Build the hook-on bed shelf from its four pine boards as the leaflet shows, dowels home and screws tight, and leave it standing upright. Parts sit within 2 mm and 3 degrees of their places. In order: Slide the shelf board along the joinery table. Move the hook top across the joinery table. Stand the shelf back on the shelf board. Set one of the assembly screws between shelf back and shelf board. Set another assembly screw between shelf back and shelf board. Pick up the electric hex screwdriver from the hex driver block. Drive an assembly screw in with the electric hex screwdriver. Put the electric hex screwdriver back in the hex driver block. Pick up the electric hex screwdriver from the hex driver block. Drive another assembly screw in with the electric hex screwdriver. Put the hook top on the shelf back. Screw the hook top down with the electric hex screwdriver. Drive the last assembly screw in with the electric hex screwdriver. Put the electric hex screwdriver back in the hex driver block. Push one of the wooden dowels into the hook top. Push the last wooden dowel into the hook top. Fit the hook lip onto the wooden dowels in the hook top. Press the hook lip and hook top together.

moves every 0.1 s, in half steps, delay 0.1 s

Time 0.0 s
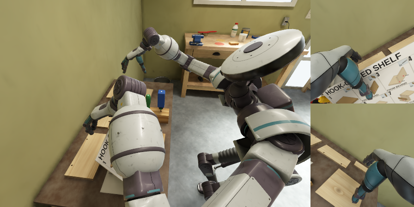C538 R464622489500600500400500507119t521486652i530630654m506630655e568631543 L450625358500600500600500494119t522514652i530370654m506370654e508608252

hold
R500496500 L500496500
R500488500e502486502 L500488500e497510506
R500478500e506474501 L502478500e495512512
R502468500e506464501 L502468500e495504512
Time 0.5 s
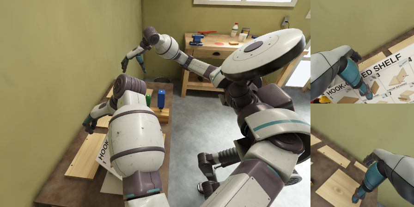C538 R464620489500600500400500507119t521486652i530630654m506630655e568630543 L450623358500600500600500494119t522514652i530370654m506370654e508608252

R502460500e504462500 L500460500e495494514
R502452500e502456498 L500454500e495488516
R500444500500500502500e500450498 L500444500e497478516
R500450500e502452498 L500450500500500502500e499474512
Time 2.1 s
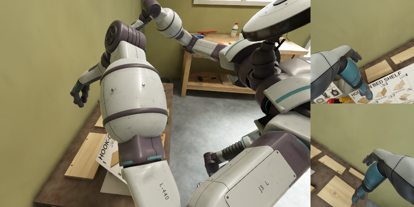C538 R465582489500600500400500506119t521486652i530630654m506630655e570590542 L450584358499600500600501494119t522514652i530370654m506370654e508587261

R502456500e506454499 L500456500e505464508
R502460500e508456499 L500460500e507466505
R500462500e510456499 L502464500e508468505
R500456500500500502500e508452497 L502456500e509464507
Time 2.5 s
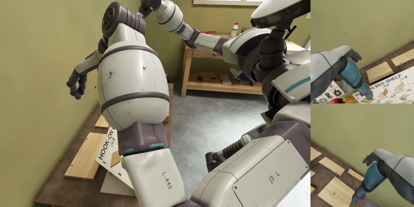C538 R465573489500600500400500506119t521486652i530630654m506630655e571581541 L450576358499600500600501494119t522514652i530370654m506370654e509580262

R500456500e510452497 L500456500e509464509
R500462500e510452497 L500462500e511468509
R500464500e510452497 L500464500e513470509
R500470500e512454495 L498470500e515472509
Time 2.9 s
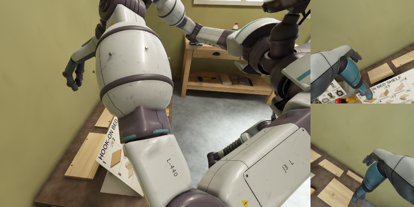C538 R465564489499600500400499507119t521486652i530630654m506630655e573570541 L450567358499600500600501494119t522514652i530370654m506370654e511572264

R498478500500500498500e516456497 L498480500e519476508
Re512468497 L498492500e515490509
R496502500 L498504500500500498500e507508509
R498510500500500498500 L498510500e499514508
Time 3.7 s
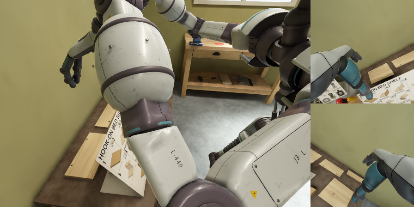C538 R464562489501600500400501507119t521486652i530630654m506630655e575564540 L450566358501600500600499494119t522514652i530370654m506370654e514571266

B499498502
B497494506
B495489511
B493485515
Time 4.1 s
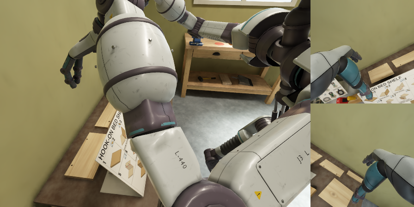C538 R464562488501600500400501505119t521486652i530630654m506630655e574564541 L451566357501600500600499495119t522514652i530370654m506370654e515571267

B490480520
R502498502 B488476524
B487472528
B486469530
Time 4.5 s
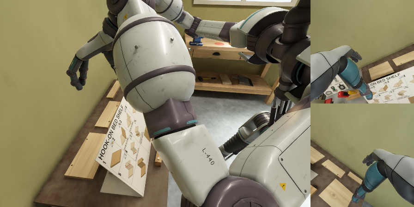C538 R462562486501600500400501498119t521486652i530630654m506630655e568564547 L459565354500600500600500502119t522514652i530370654m506370654e530571269

B485467533
B484464536
B483462538
B482461539
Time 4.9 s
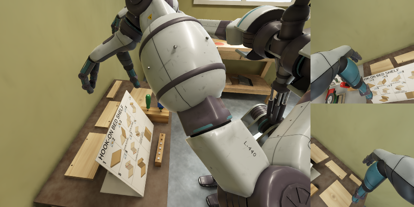C538 R459562483501600500401501489119t521486652i530630654m506630655e561564552 L468565352500600500599500511119t522514652i530370654m506370654e544571272

B482461539
B482461539
B482462538
B483463537
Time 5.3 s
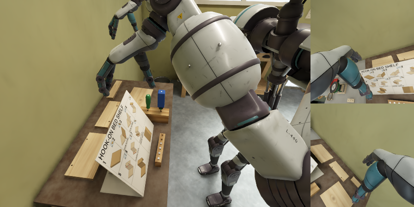C538 R457562479501600500403501478119t521486652i530630654m506630655e549564559 L480565350500600500597500523119t522514652i530370654m506370654e565571279

B484465535
B485467533
B486470530
B488474526
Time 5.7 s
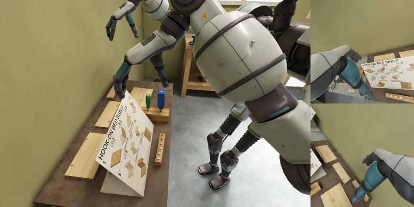C538 R455562476501600500405501468119t521486652i530630654m506630655e538564564 L491565349500600500595500532119t522514652i530370654m506370654e584571288

B489478522
B491481519
B493485515
B496490510
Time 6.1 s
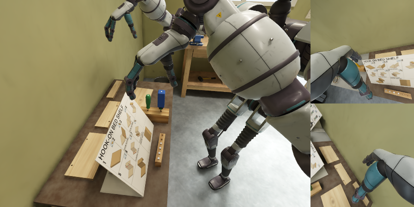C538 R454562473501600500408501462119t521486652i530630654m506630655e530564568 L499565349500600500592500539119t522514652i530370654m506370654e597571295

B498496505
hold
hold
hold
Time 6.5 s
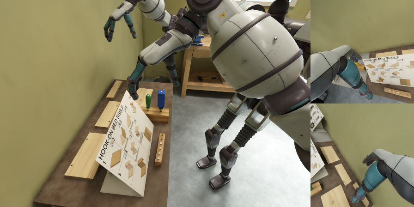C538 R453562472501600500408501461119t521486652i530630654m506630655e529564568 L500565349500600500592500540119t522514652i530370654m506370654e598571296

hold
hold
hold
hold
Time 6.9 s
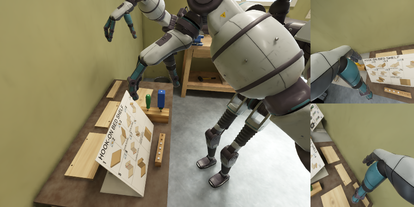C538 R453562472501600500408501461119t521486652i530630654m506630655e529564568 L500565349500600500592500540119t522514652i530370654m506370654e598571296

hold
hold
hold
R500504498498502500500
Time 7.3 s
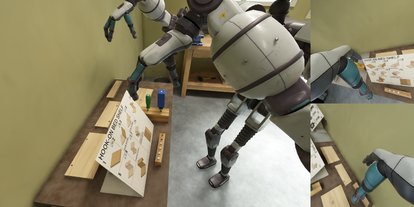C538 R454562472501600500408501461119t521486652i530630654m506630655e529564568 L500565349500600500592500540119t522514652i530370654m506370654e598571296

R497508494494504499500
R497510490492504497500e505500506
R497514486488506497500e507498507
R497516484486508495500e509502511
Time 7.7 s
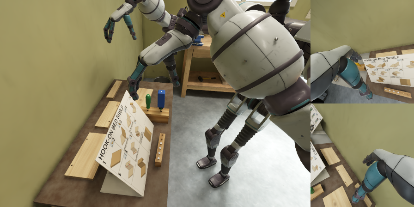C538 R453564470502600494407500464119t521486652i530630654m506630655e530564569 L500565349500600500592500540119t522514652i530370654m506370654e598571296

R496520482481510494500e509504509
R494522480479510494500e511504511
R494526478477512492500e513502515
R494528476473514490500e513504515
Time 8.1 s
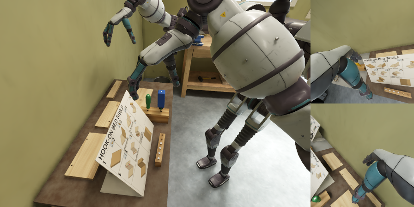C538 R452568466506598482405500470119t521486652i530630654m506630655e531565570 L500565349500600500592500540119t522514652i530370654m506370654e598571296

R494530476471518489500e516504517
R496530474469518487500e518504519
R496530474465520485500e520502520
R496532476462522481500e520506520
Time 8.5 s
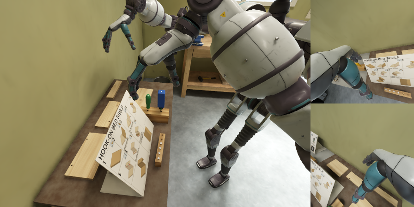C538 R451575458512590457401505484119t521486652i530630654m506630655e535566574 L500565349500600500592500540119t522514652i530370654m506370654e598571296

R494532478460524479500e522502522
R492532479458526478500e522502522
R492530483456530476500e524500524
R493532487453530472500e526498526
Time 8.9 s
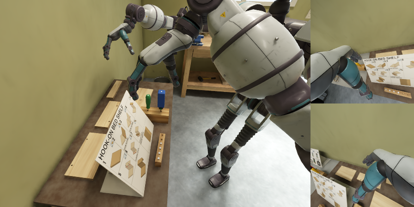C538 R450580453515574434402517497119t521486652i530630654m506630655e538566577 L500565349500600500592500540119t522514652i530370654m506370654e598571296

R492528495451532470500e528498526
R490526499449534466500e526498524
R490518499444534463500e526496524
R492498495440532459500e522498518
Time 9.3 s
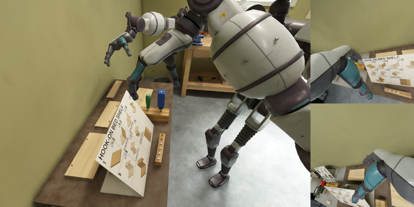C538 R448584450508537407412545510119t521486652i530630654m506630655e544566583 L500565349500600500592499540119t522514652i530370654m506370654e598571296

R495462486432530456500e517496515
R502426474421528451500e509498507
R505392465415522445500e500498502
R503370470412516442500e496498496
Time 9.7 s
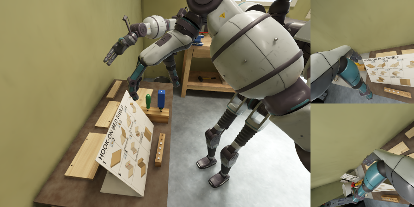C538 R447571446494489401431572496119t521486652i530630654m506630654e546566585 L500565349500600500592500540119t522514652i530370654m506370654e598571296

R500370480412514440500e493500495
R497376490414510437500e491500493
R494388501414508435500e491502493
R489394511414506433500
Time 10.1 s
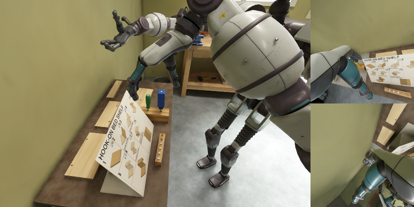C538 R445543444468441426466580451119t521486652i530630654m506630654e545565584 L500565349500600500592499540119t522514652i530370654m506370654e598571296

R487412517416502431500
R484432522417500429500
R484444524419500427500
R484458524421498429500
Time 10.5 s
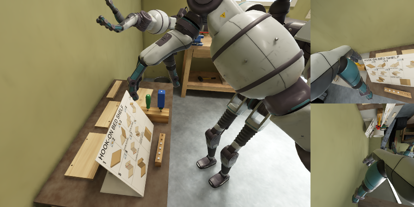C538 R440525450432434468498545411119t521486652i530630654m506630654e543565582 L500565349500600500592500540119t522514652i530370654m506370654e598571296

R488476521421498429500e491500493
R490490519423496428500e491498493
R493498515426496430500e491496493
R497514510430498430500
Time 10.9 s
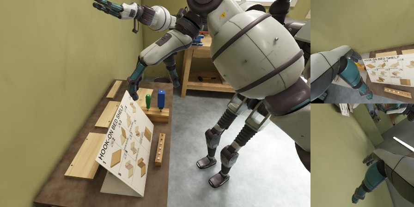C538 R436522456403476497508479403119t521486652i530630654m506630654e541564581 L500565349500600500592500540119t522514652i530370654m506370654e598571296

R501524508434500430500
R503540508438502429500e496496496
R501562512444508431500e498492498
R498582520450514430500e500492502
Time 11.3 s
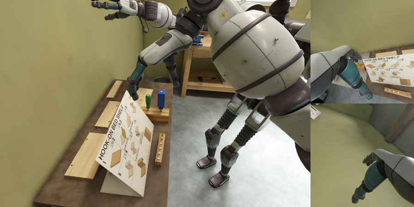C538 R436533458404527499483439423119t521486652i530630654m506630654e540564580 L500565349500600500592500540119t522514652i530370654m506370654e598571296

R496606528456520430500e502494504
R497620538464526431500e507492509
R506620546470530432500e509490509
R516622547474532434500e509490509
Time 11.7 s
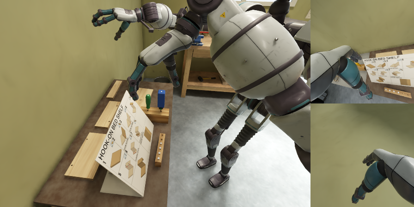C538 R437559466429571500440439449119t521486652i530630654m506630654e541562581 L500565349500600500592500540119t522514652i530370654m506370654e598571296

R524618546476534438500e507492507
R532608545481534443500e507492507
R538598545483534447500e507494505
R542586542488534451500e507494507
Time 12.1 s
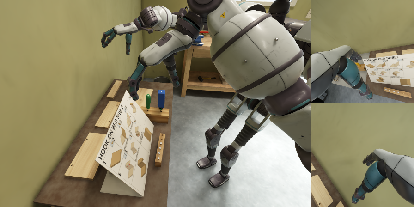C538 R445584476464593499409465476119t521486652i530630654m506630654e544561584 L500565349500600500592500540119t522514652i530370654m506370654e598571296

R544578538490532455500e504494504
R545568536492530459500e504496504
R545558532495528462500e502496502
R545550530497526466500e502496502
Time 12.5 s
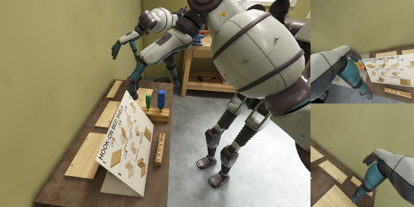C538 R457599484494600497400494499119t521486652i530630654m506630654e545560585 L500565349500600500592500540119t522514652i530370654m506370654e598571296

R541540527499522470500e500496500
R536532521500518476500e500496500
R532528517500516480500
R525520516500514482500
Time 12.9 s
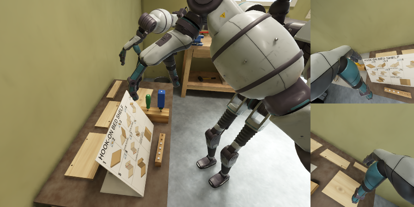C538 R465607488511599496401511513119t521486652i530630654m506630654e546559586 L500565349500600500592500540119t522514652i530370654m506370654e598571296

R519516512501510486500
R515512509501508490500
R508508505501506494500
hold
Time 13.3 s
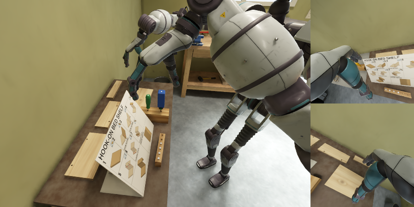C538 R469609491519598495404520520119t521486652i530630654m506630654e546559586 L500565349500600500592500540119t522514652i530370654m506370654e598571296

hold
hold
R498510500t500502501i500498501m500497500
R494524503t500505501i500494501m500494500
R486548503t500509501i500491501m500491500
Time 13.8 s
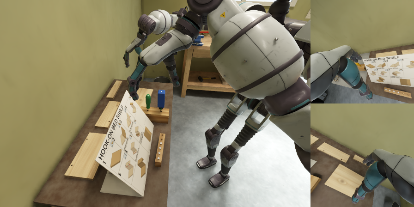C538 R469610491520598495404520521119t521487652i530629654m506630654e546559586 L500565349500600500592500540119t522514652i530370654m506370654e598571296

R478568502t500510501i500490500m500490500
R474590502t500511500i500491500m500489500
R470600503t500505500i500496500m500495500e491522489
R470606505t500504500i500496500m500495500e491522489
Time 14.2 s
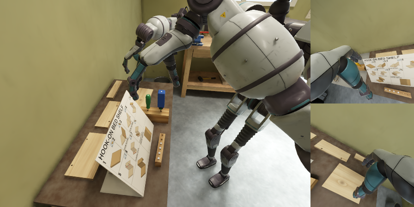C538 R465627491521598495404521521095t522500653i530616655m506616654e545564584 L500565349500600500592500540119t522514652i530370654m506370654e598571296

R470604505t500509501i500493501m500496500e489526485
R474606504t500502500i500499500m500499500
R476598504t500504500i500498500m500498500
R484588501t500497499i500502499m500501500
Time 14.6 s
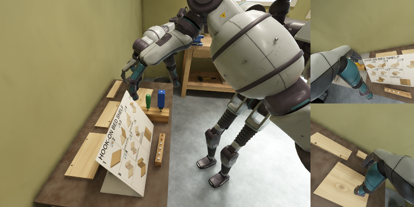C538 R459646492521598495404521521085t522506654i530611655m506613654e543569581 L500565349500600500592500540119t522514652i530370654m506370654e598571296

R492572501
R500550500
R500528500i500501500
R500512502
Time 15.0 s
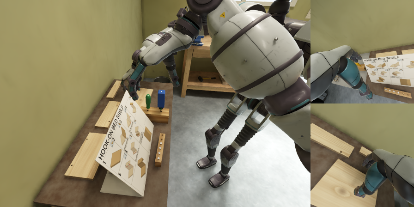C538 R457662492520598495404521521089t522503653i530613654m506613654e541575578 L500565349500600500592500540119t522514652i530370654m506370654e598571296

R500504500
hold
R500500500
hold
R500504500
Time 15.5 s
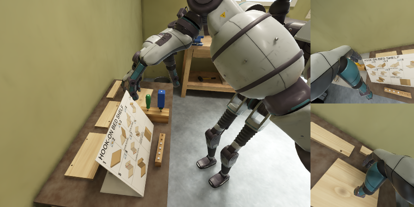C538 R457663492520598495404520521090t522503653i530613654m506613654e541575578 L500565349500600500592500540119t522514652i530370654m506370654e598571296

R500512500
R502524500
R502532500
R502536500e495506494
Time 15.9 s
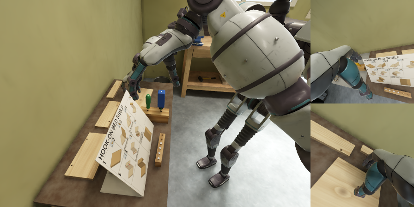C538 R457667492520598495404520521090t522503653i530613654m506613654e541576578 L500565349500600500592500540119t522514652i530370654m506370654e598571296

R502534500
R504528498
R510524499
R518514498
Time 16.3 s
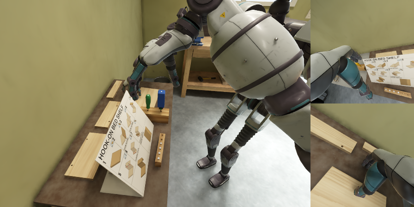C538 R458674492520598495404521521090t522503653i530613654m506614654e541578577 L500565349500600500592500540119t522514652i530370654m506370654e598571296

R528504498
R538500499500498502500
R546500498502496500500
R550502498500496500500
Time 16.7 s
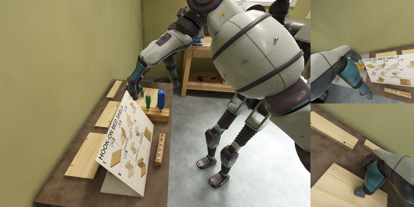C538 R466675492519598496404520520090t522503653i530613654m506614654e543578579 L500565349500600500592500540119t522514652i530370654m506370654e598571296

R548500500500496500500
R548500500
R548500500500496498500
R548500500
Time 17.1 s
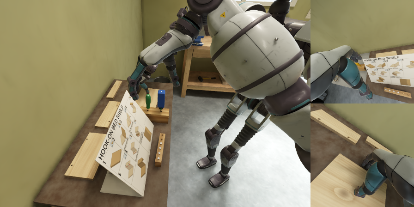C538 R476675492519598497403519517090t522503653i530613654m506614654e547576583 L500565349500600500592500540119t522514652i530370654m506370654e598571296

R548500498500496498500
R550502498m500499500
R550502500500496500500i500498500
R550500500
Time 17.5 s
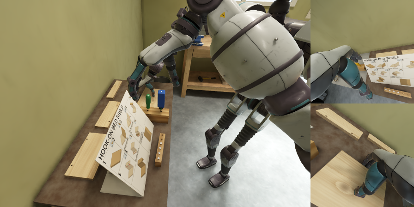C538 R485675492519598497403520515091t522503653i530615654m506614654e549574586 L500565349500600500592500540119t522514652i530370654m506370654e598571296

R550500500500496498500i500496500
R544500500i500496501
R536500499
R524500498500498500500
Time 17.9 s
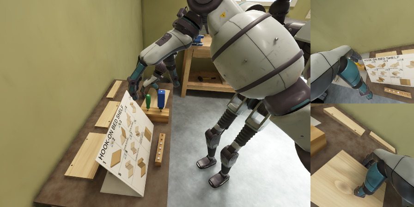C538 R495675492520598497403520513090t522503653i530614654m506613654e553572588 L500565349500600500592500540119t522514652i530370654m506370654e598571296

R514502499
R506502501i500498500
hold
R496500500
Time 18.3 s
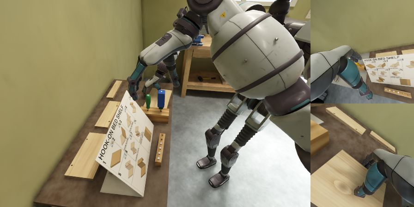C538 R497675492519598497403520512089t522503653i530613655m506613654e554572589 L500565349500600500592500540119t522514652i530370654m506370654e598571296

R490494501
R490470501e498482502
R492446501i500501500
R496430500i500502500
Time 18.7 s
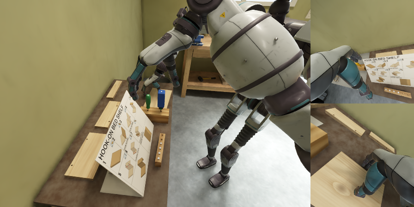C538 R495669492519598497403519512088t522503653i530611655m506613654e554569590 L500565349500600500592500540119t522514652i530370654m506370654e598571296

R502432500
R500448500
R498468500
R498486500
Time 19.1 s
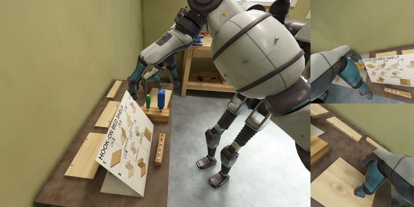C538 R496658492519598497403519512089t522503653i530613655m506613654e556565592 L500565349500600500592500540119t522514652i530370654m506370654e598571296

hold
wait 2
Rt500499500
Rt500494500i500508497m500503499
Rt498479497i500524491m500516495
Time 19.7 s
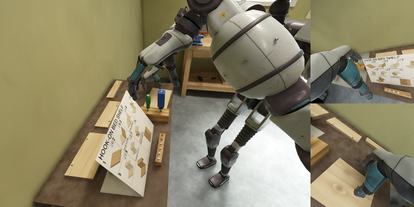C538 R496657492520598497403520512089t522503653i530613655m506613654e556565592 L500565349500600500592500540119t522514652i530370654m506370654e598571296

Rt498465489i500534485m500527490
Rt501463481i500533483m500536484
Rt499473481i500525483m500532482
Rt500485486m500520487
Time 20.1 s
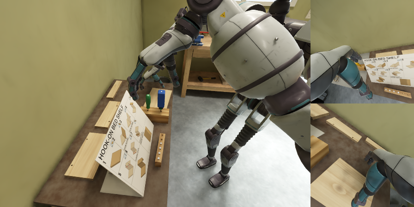C538 R495657492520598497403520512119t521467641i530650638m506646642e556565592 L500565349500600500592500540119t522514652i530370654m506370654e598571296

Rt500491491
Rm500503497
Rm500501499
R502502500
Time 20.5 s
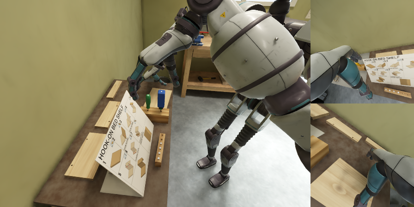C538 R496657492520598497403520512119t521455630i530660630m506660631e556565592 L500565349500600500592500540119t522514652i530370654m506370654e598571296

R506508497502502502500
R512516497502504504500
R520528494505504508500
R527538492507506511500
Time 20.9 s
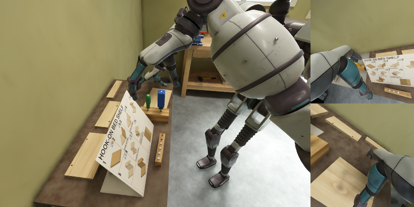C538 R497660491518598498403518514119t521455630i530660630m506660631e555566591 L500565349500600500592500540119t522514652i530370654m506370654e598571296

R533548487509508513500
R535554489509510515500
R537554487509510515500
R531550489509508513500e482546474
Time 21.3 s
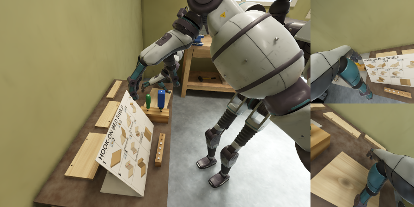C538 R504670489508600504402507521119t521455630i530660630m506660631e553573588 L500565349500600500592500540119t522514652i530370654m506370654e598571296

R521544492507506509500e484536477
R514536497505504506500
R506528499
R500522500
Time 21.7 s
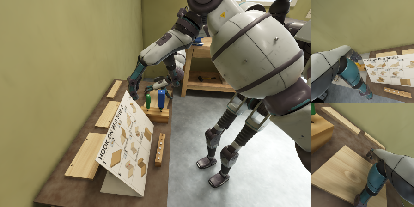C538 R508679488502600508403500525119t521455630i530660630m506660631e550582583 L500565349500600500592500540119t522514652i530370654m506370654e598571296

R500518500
R502514500
R500508500
R500504500
